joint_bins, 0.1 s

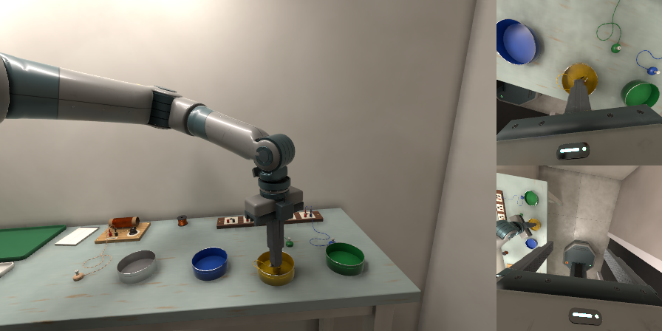R joints 116 0 -83 65 -68 106 -110, 597 89 504, 0 0 -100, 0 -100 0, 128. L joints 75 62 -95 99 80 -74 157, 564 428 43, -1 0 -100, 88 48 0, 0. Torso joints 752. Camera 500 -37 405, 2 96 -27, 100 -4 -6

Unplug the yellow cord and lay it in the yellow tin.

128 128 128 128 128 128 128 255 128 128 128 128 128 128 128 0 128
